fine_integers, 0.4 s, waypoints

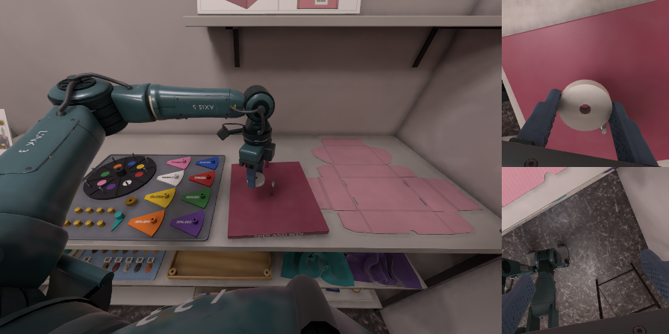R 353 -398 1052, 0 0 -100, 0 -100 0, 110. L 453 105 967, -2 0 -100, 99 -12 -2, 51. Base. Head 16 40. Camera 111 23 1299, 74 21 -64, 27 -96 0
35259,-39817,105176,31405,-9,1,11000,45347,10508,96727,-23360,-20794,270,5076,0,0,0,2750,6977

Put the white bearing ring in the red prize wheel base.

35258,-39796,105165,31414,-9,0,11000,47416,5431,96141,-23810,-20471,248,4120,-11,14,1,2745,6977
